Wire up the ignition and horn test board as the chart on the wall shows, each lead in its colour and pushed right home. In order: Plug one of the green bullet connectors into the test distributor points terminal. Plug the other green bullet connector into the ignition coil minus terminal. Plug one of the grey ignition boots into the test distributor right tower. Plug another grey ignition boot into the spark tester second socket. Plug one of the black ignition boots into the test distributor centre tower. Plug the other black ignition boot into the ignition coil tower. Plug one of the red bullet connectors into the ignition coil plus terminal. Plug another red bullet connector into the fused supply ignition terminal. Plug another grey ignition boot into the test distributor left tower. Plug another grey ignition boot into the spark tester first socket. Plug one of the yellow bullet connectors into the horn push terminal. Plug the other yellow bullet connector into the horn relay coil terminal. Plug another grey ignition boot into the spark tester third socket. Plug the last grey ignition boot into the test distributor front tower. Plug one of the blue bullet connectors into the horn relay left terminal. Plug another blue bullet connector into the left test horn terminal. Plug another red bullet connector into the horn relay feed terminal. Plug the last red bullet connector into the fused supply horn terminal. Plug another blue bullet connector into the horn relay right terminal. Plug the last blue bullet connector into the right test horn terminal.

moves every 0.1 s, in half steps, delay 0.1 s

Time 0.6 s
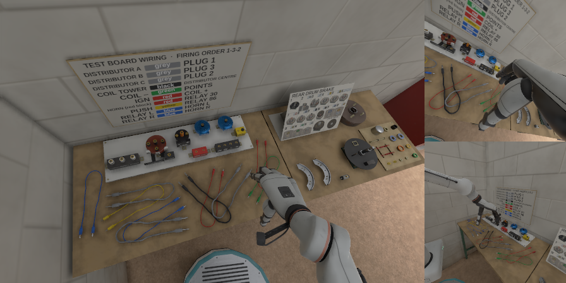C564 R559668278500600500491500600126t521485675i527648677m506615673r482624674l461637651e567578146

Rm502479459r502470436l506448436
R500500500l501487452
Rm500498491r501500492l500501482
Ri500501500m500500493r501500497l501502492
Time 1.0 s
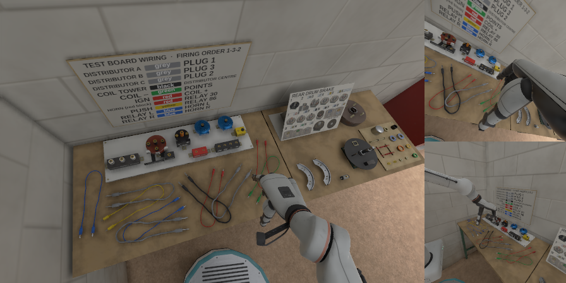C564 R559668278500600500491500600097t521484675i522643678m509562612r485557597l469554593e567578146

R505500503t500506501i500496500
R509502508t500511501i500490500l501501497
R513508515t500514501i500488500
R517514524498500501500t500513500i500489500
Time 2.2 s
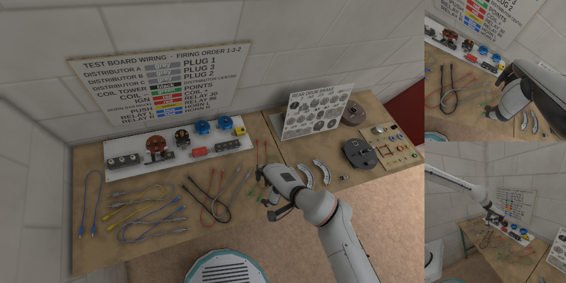C564 R566677288495600492484507598040t522522674i522604665m509562605r486557594l470556585e568577165

R511524518496492507500t500503491i501490498
R513524517496492507500t502507492i501494499
R516524518496492509500t502512494i501495500
R516528518495492510500i501496500
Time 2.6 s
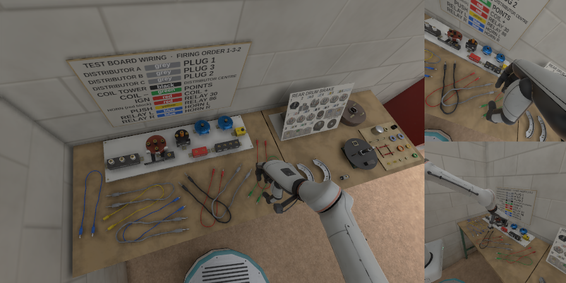C564 R568682292491599488477510597025t522531658i524592657m509562605r486557594l470556585e570578175

R516528518495490510500t501507499i500497500
R515528516496490509500t501502500
R515528516496492509500t501501500
R513528517496492509500t500502500
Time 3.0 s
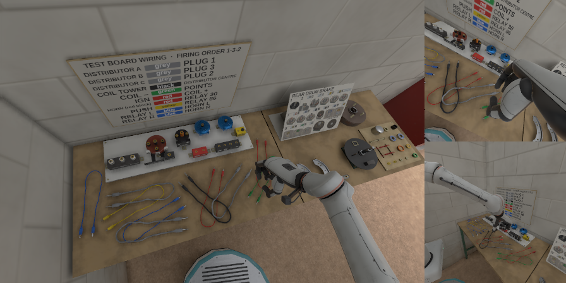C564 R571688296485597483469512594012t524542655i525589657m509562605r486557594l470556585e574581186

R515528516496492509500t499501499i500498499
R515528515499490511500t500506497i501493497m500500497r499501497l500500497
R515528515499490511500t500502499i500498499m500500501r500501500l500500499
R515528515496492509500t501505499i501495499m500500498r500501498l500500498
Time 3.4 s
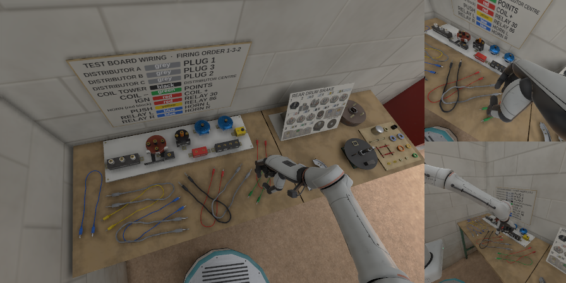C564 R573695300479595478462512592009t524544654i525587656m509562604r486557593l470556584e578586197

R513528515496492509500t500499502i499503502m500500502r500500502l500500502
R515528515499492511500
R514528513499492511500
R513530511499492511500
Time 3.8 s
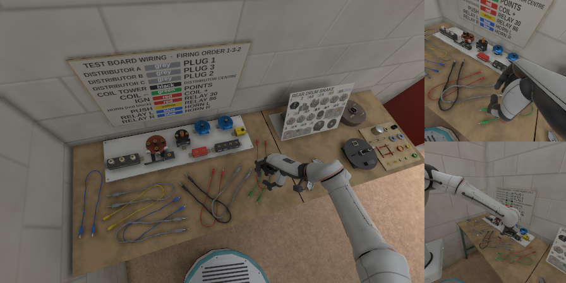C564 R576701304474593474454512588007t525546654i525587657m509561605r486557594l469556585e583592206

R513530511499492511500
R513528511501492510500
R512526513501492510500
R512528513498492509500
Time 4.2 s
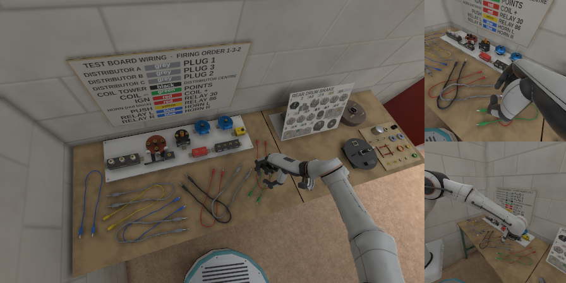C564 R579708307469591471448509585008t525545655i525588657m509561605r486557594l469556585e588599215

R513528511498492509500
R513526511501492510500
R512526511501492510500
R511528509501494510500
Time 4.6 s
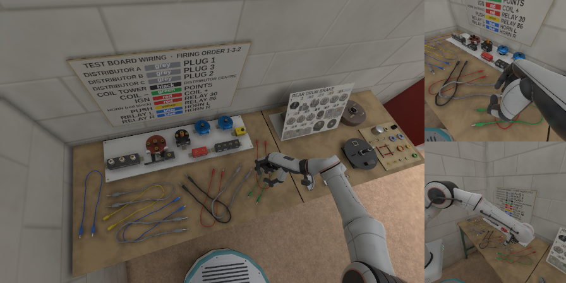C564 R581713310464588469442505581008t525545655i525588657m509561605r486557594l469556585e593608222

R510530507501494510500
R510532505500494508500
R507528504500496506500
R502522501
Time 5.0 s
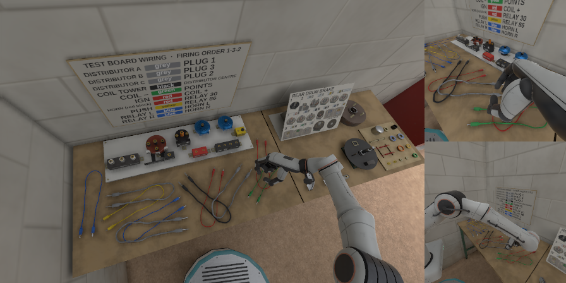C564 R584720312460585466437501578008t525545655i525588657m509561605r486557594l469556585e598618228

R499512498
hold
R499498498
hold
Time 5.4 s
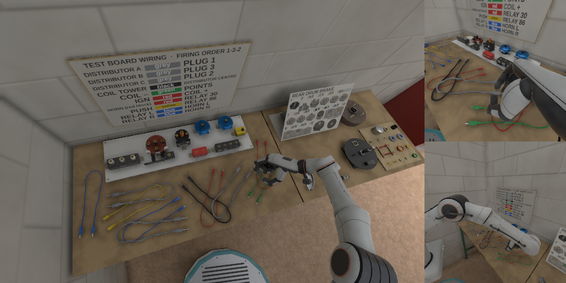C564 R584724312459585466437500577008t525545655i525588657m509561605r486557594l469556585e599621229

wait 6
R499496496
hold
hold
hold
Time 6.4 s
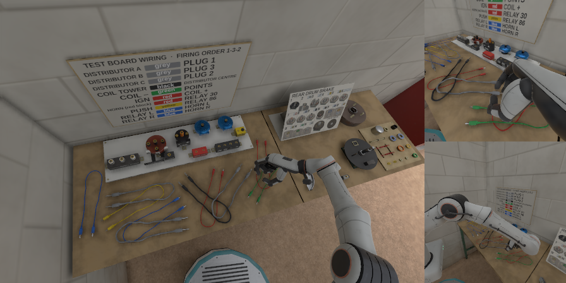C564 R584723312459585466437500577008t525545655i525588657m509561605r486557594l469556585e598620229

R499482498
R500470494502496499500
R505492474510488497500
R511528451515478496500
